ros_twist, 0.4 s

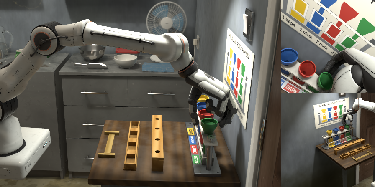R 839 -43 166, 1 2 -100, 100 9 1, 64, tips 21 24 177, 34 110 178, 9 109 178, -14 56 87, -31 57 77. Base. Camera 754 -1206 694, -12 93 -35, 99 13 1

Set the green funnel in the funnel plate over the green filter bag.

twist: {linear: {x: 0.000, y: 0.000, z: 0.007}, angular: {x: 0.00, y: 0.00, z: 0.00}}
gripper: {position: 0.065}
thumb: {thumb_x: 0.000, thumb_y: 0.000, thumb_z: 0.000}
index: {index_x: 0.000, index_y: 0.000, index_z: 0.000}
middle: {middle_x: 0.000, middle_y: 0.000, middle_z: 0.000}
ring: {ring_x: 0.001, ring_y: -0.001, ring_z: 0.004}
little: {little_x: 0.001, little_y: -0.001, little_z: 0.010}
cmd_vel: {linear: {x: 0.000, y: 0.000}, angular: {z: 0.000}}
